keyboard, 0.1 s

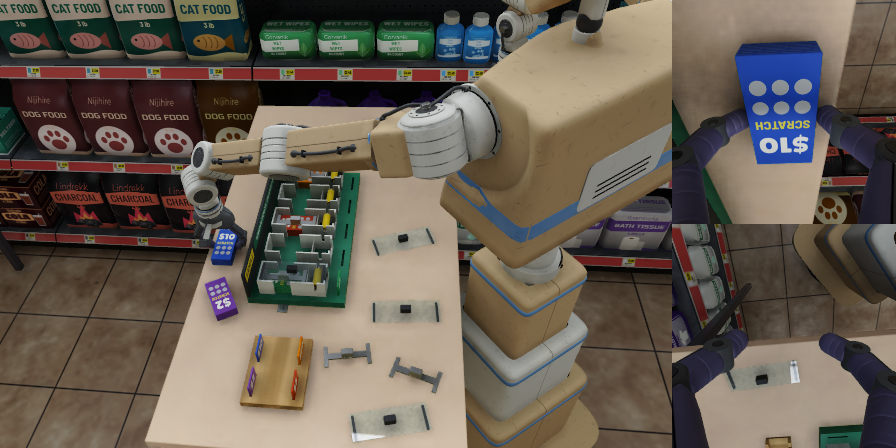R 357 874 1185, 0 100 0, -24 0 -97, 54, tips 0 -36 146, 0 35 146. L -330 1031 930, 1 99 17, -100 0 9, 49, tips 0 33 146, 0 -33 147. Base. Camera 1051, -4 72 69, 100 6 0

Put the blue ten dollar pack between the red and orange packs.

L> x18 thumb 0 -1 -1 index 0 1 -1
